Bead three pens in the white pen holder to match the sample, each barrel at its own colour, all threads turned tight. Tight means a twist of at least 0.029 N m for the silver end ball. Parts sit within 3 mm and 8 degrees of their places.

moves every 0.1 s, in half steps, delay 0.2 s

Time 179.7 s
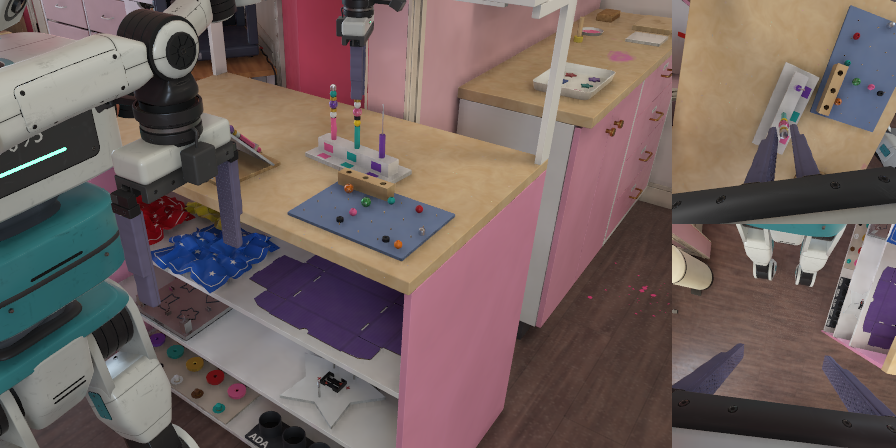C532 R455611403500600500556500583128e406551346 L511624585500600500478500402021e441564562

hold
hold
hold
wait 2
L500500500500524500496
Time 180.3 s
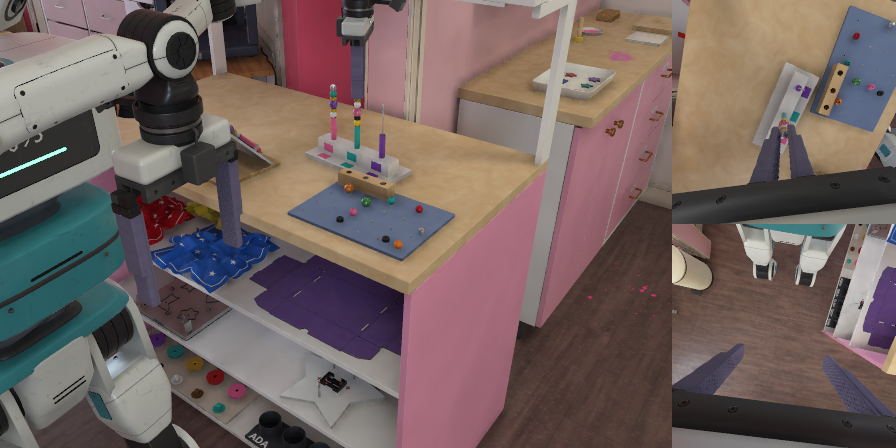C532 R455611403500600500556500583128e406551346 L511624585500600500478500402013e441564562

L500500500500566500500
L500500500500596500500
L500500500500606500500e499510502
L500500500500606500500
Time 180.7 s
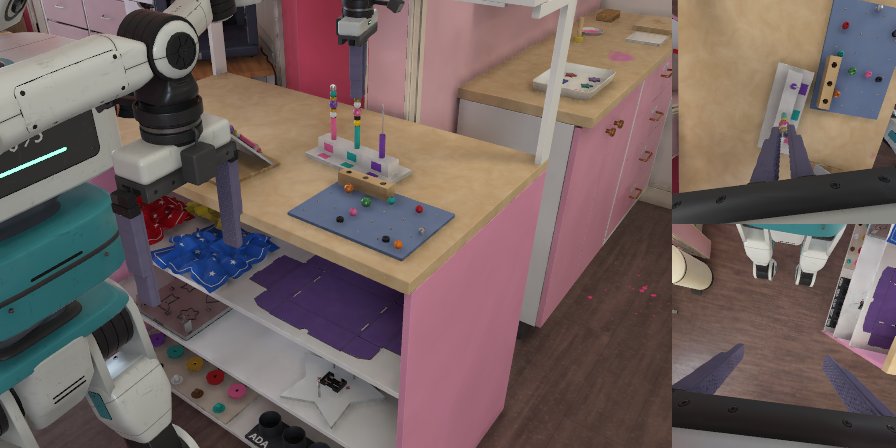C532 R455611403500600500556500583128e406551346 L511624585500600500457500410013e441564562

L502500501500606500500
L502500501500606500500
L500500500501606498500
L500500500501606498500e499510504
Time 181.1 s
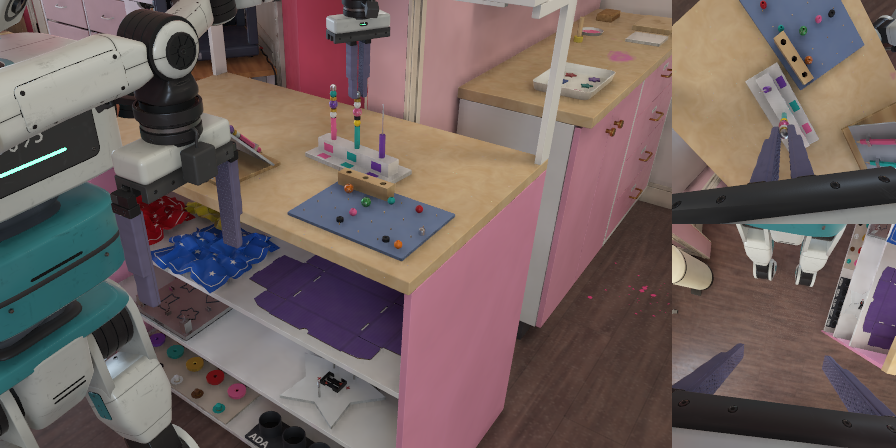C532 R455611403500600500556500583128e406551346 L511624585500600500405499469013e441566562

L500500500500606500500
L500500500500606500500
L500500500500606500500
L500500500500582500500
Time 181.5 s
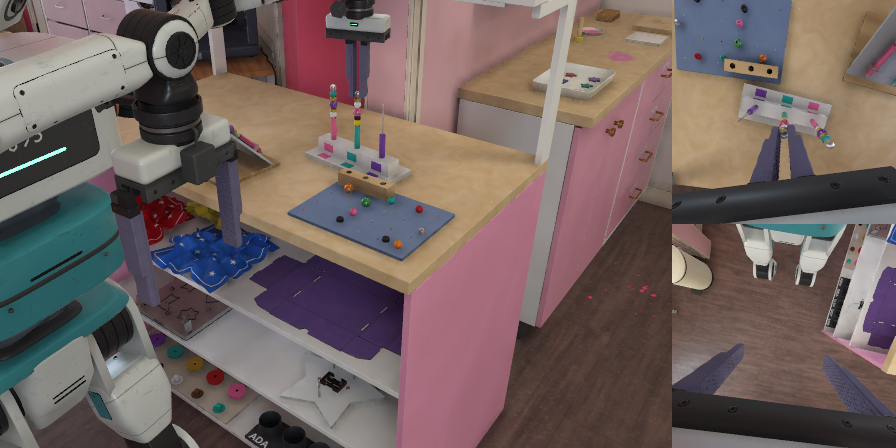C532 R455611403500600500556500583128e406551346 L511624585500600500412500547013e440567563

L500500500500540500500
hold
hold
L500500500500500500510
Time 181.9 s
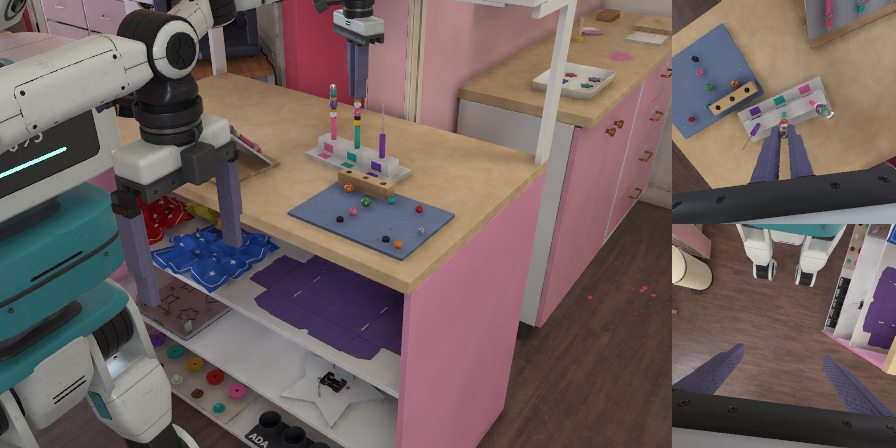C532 R455611403500600500556500583128e406551346 L511624585500600500451500587013e440567563

L500500500500500500508
hold
hold
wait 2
L500500500500492500500
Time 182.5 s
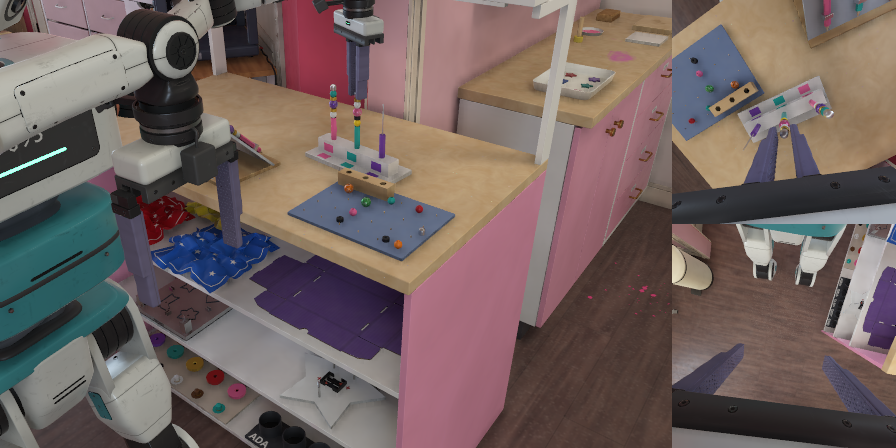C532 R455611403500600500556500583128e406551346 L511624585500600500452500588021e440567563

L500500500500454500500
L500500500500416500500e504502501
L500500500500398500500
L500500500500394500500
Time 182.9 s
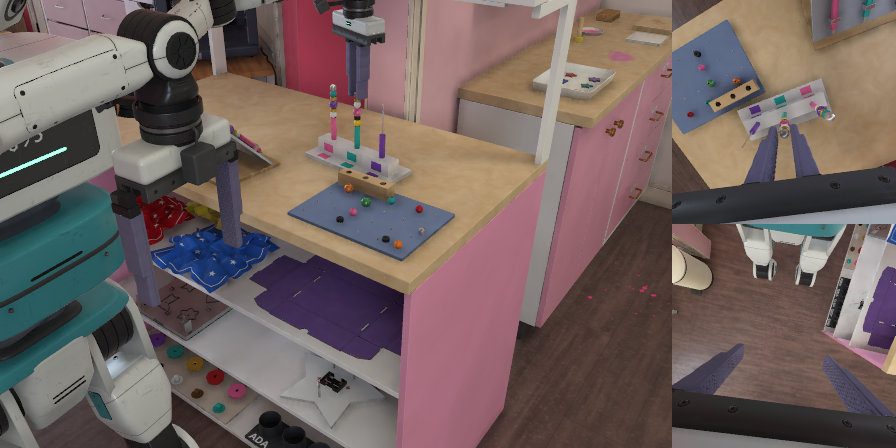C532 R455611403500600500556500583128e406551346 L511624585500600500439500579021e440567563

L500500500500394500500
L500500500500394500500
L500500500500392500500e500500500
L502500501500392500500
